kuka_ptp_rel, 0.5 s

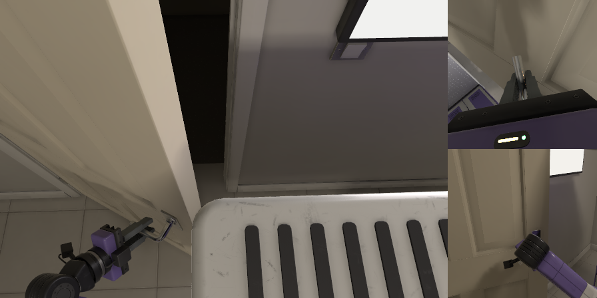R joints -13 26 48 120 -84 -110 104, 537 -332 975, -54 -58 -61, 7 -75 66, 16. Torso joints 434. Camera 362 -166 1854, -3 -39 -92, -100 4 1

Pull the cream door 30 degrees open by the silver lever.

PTP_REL {A1 -9.04, A2 1.40, A3 8.78, A4 10.24, A5 6.66, A6 8.75, A7 10.60}
GRIP(0.0)
